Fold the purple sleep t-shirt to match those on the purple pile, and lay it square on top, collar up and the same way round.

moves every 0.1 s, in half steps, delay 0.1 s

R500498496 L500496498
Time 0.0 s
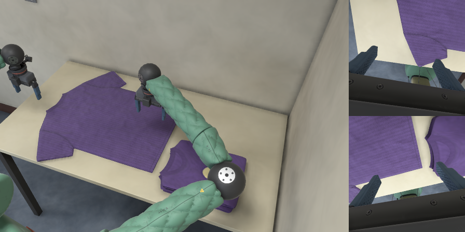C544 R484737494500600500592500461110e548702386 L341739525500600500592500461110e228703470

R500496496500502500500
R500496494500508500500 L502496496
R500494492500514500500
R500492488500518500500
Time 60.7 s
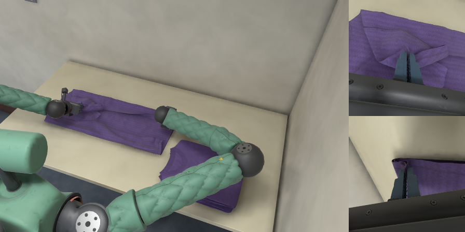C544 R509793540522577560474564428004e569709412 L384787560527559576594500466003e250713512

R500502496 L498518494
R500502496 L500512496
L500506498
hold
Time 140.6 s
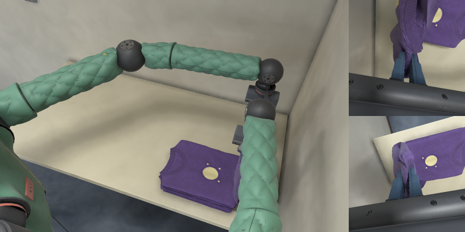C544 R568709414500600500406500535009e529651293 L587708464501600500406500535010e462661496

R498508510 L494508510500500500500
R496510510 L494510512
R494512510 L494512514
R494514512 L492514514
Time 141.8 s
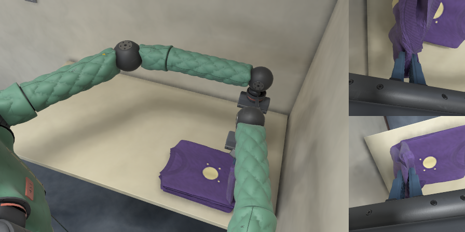C544 R564723420500600500406500534009e531657297 L582722470500600500406500534010e458667505

R478524506500500498500e506510518 L478526508
R476524506 L476524508500500498500
R476522508 L474524508
R474522508498502498500 L474522510498500498500
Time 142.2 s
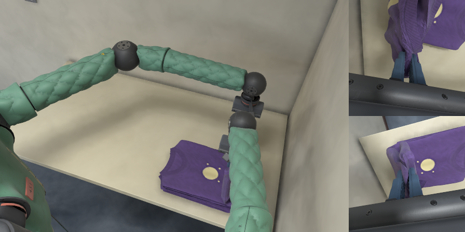C544 R560729421501600500406501534009e532658298 L578728472501600500406501534010e455671510

R474522508 L474524508
R474522510 L474522510e496522508
R474520510500500498500 L474520508500502498500e496518508
R472520508 L474518508e492518510
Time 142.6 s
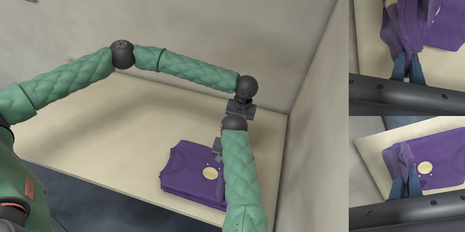C544 R555734423502600499406502534009e532660300 L573734474502600499406502534010e451673516

R472520506 L472520508e492524510
R474520508 L472520510498500498500e492522512
R474520510500500498500 L472520512
R472520510 L472520510
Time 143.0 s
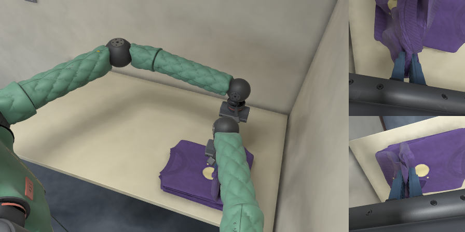C544 R550739425503600499406503534009e533661301 L568739475503600499406503534010e447675521

R472520510498502498500 L472522510
R472518508 L472522510500500498500
R472518510500500498500 L472520508
R472520508500500498500 L472518510
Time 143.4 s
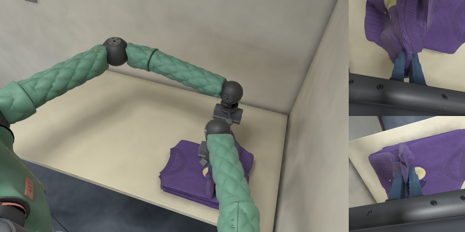C544 R545744427504600498406504534009e534662304 L563744477504600499406504534010e443677526

R472522508 L472520508
R474522508 L474522510500500498500
R474522510500500498500 L474522510
R474520510 L474520508498502498500
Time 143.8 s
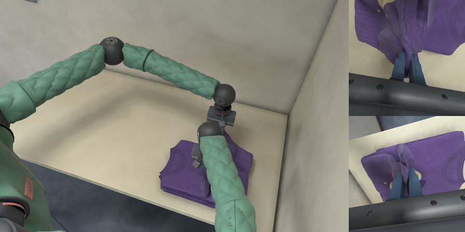C544 R540750429505600499406505534009e534664306 L558749479505600499406505534010e439680531

R474520508498500498500 L472522508e492516508
R474520508e506510530 L472522510498500498500e488518508
R474520508500500498500 L474520508
R474520508 L474522510500500498500
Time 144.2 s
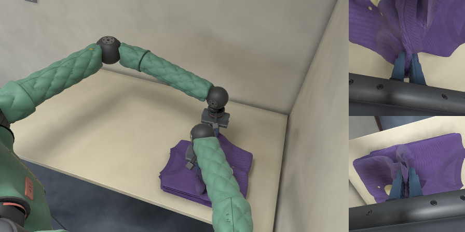C544 R535755430506600498406506534009e535666310 L553754481506600498406506534010e434681535

R472522508500500498500 L474522510
R474522508498502498500 L474520508
R474520508498502498500 L474520508500500498500
R474520508 L474522510
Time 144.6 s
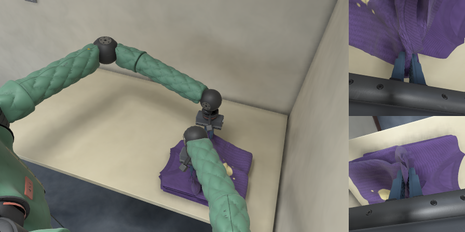C544 R530760432507600498406507534009e536667313 L548759483507600498406507534010e430684538

R474522508500500498500 L474522508498502498500
R474522508500500498500 L474522508
R474522508500500498500 L474520508500500498500e492516510
R476522508500500498500 L474520508500500498500e492512506
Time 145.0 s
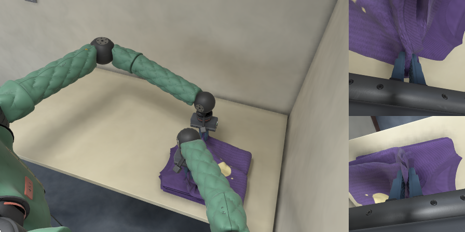C544 R525765434508600497406509534009e536670317 L543765485508600497406509534010e426687542

R476522508e502514534 L474522508500500498500
R476520508500500498500e502510534 L476522508
R476520508e502516532 L476522508500500498500
R476522506498500498500e504524526 L476522506
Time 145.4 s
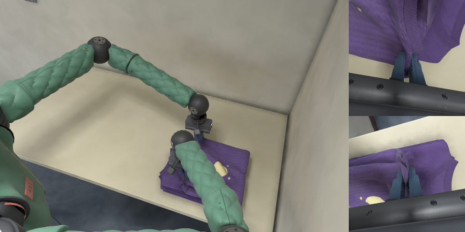C544 R520770436509600497406510534009e537671321 L538770487509600497406510534010e422688545

R478522504e504526524 L478522506
R480518504500502498500e502518526 L480518506500502498500
R482518504 L480520504
R484514504500500498500 L484514504498500498500
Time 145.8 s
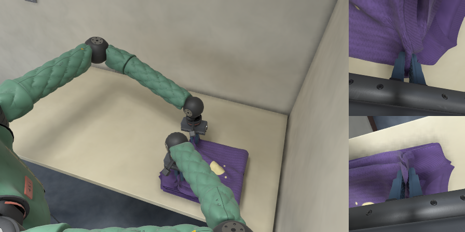C544 R516775437510599496406511534009e537674325 L533775488510599497407511534010e418690547

R486512504 L486510504
R488510504 L488510504
R490508502 L488510502
R490506500 L490508502
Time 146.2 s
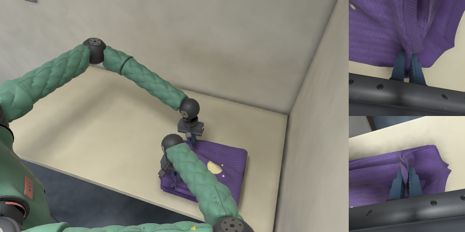C544 R513778438511599496406512533009e537675328 L531778489511599496407512533010e415692549

R492504500 L492506500
hold
hold
hold
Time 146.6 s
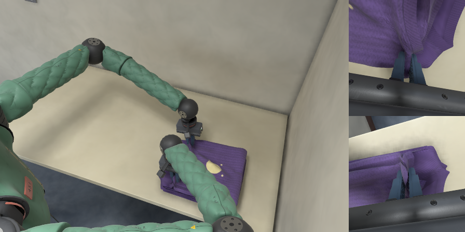C544 R512780439511599496407512533009e537676329 L530779490512599496407513533010e414693549

hold
R498498498
R500500496
hold
hold
R498498496
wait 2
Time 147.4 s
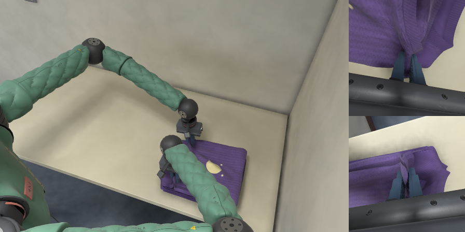C544 R512780438511599496406512533009e537677328 L530779490512599496407513533010e414693549

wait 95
R492498502500500500540 L490502502502500502540
R484496504500502502540 L482500504504500504540
R476496506500502504540 L474500506504500506540
R472496508502500504537 L472498508502500506540
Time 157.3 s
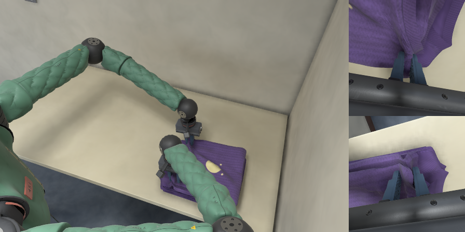C544 R511780439511599496407511534035e537677329 L528779490511599497406511533022e414693550

R474496508502500504500 L476494508502500504529
R480494504502500504500 L480494504502502504500
R486494502 L486494500
R492494500 L492494500500500502500
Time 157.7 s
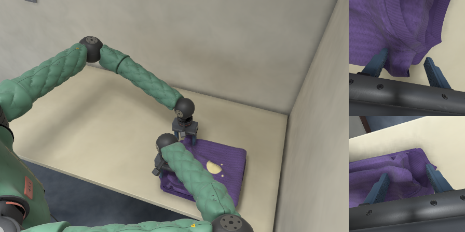C544 R506780441507600497406508534072e537678330 L523779492507600498406507534072e411692551

R496492500 L496490500
R496486500 L496486500
R492478500500500502500 L492478500502500502500
R490472500502500504500 L490470500502500504500
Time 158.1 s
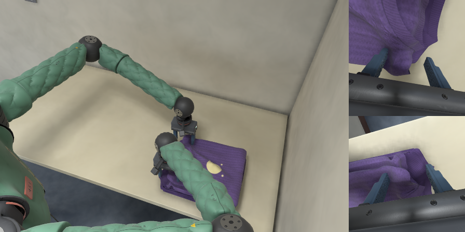C544 R505778441507600497406508534072e537677331 L522778492506600498406507534072e410691552

R492468500502500504500 L492464500502500504500
R494466500502500504500e498490502 L494466500502500504500
R494464500 L494464500e510488496
R494464500502500502500e498494504 L494464500500500504500e510486494
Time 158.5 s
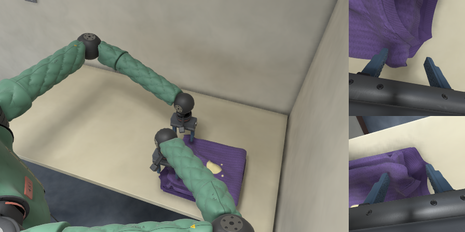C544 R503772442504600498406505534072e537674329 L521772493504600499406504534072e410688552

R494462500502500504500e500492494 L494460500e508486492
R494462498e498496498 L494462498502500504500
R496462500500500502500e500492496 L496462498
R496466498500500502500 L498466498
